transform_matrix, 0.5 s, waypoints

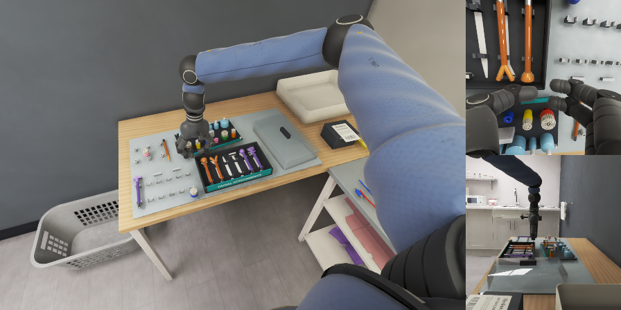R 787 -136 75, -1 11 -99, 5 99 11, 16, tips 0 -20 158, 15 19 160, -15 18 160. Camera 132 -36 752, 63 -26 -73, -38 -93 0
matrix: -0.999 0.048 -0.009 0.787 0.046 0.993 0.107 -0.136 0.014 0.107 -0.994 0.075; gripper: 0.016; thumb: 0.000 -0.020 0.158; index: 0.015 0.019 0.160; middle: -0.015 0.018 0.160

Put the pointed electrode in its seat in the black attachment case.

matrix: -1.000 0.019 -0.011 0.897 0.019 1.000 0.022 -0.051 0.011 0.022 -1.000 0.065
